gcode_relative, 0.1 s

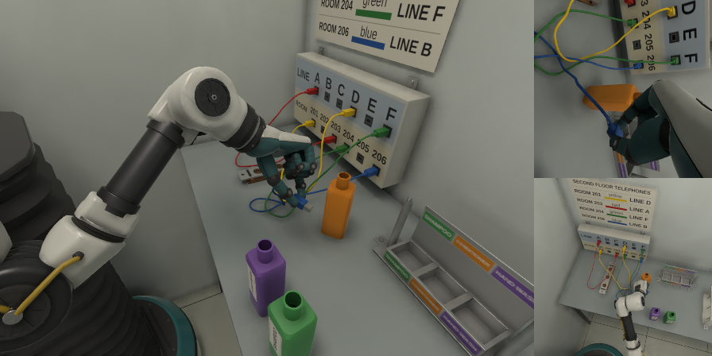R 461 -394 143, 5 -53 -85, 98 17 -4, 3, tips 15 33 124, 16 58 125, 6 45 63, -10 43 56, -22 42 51. Base. Camera 196 -625 442, 52 61 -60, 75 -66 -2

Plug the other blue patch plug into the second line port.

G91 G1 X6.6 Y17.6 Z6.5 A0.3 B-0.2 C4.0 S0.0
